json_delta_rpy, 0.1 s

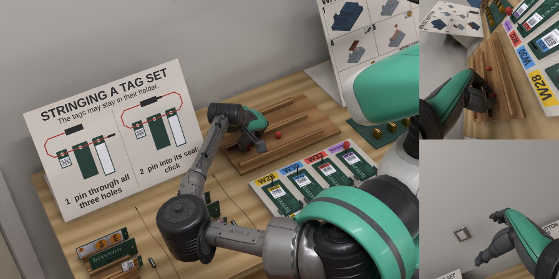R 457 -237 1324, 80 49 -34, 59 -75 31, 96, tips 15 -12 123, 21 106 124, 4 106 125, -13 107 122, -28 104 102. L 524 -71 881, 27 -1 -96, 5 100 0, 3, tips 15 -33 124, 16 -58 125, 7 -44 68, -9 -40 59, -21 -39 54. Camera -266 766 1995, 54 -49 -69, -71 -70 -7

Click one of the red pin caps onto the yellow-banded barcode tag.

{"left": {"position": {"x": -0.9, "y": 0.3, "z": 13.0}, "grip": 0.01, "middle": {"middle_x": 0.0, "middle_y": -0.1, "middle_z": -1.7}, "ring": {"ring_x": -0.9, "ring_y": -0.9, "ring_z": -0.5}, "little": {"little_x": 0.0, "little_y": -1.0, "little_z": -1.0}}}
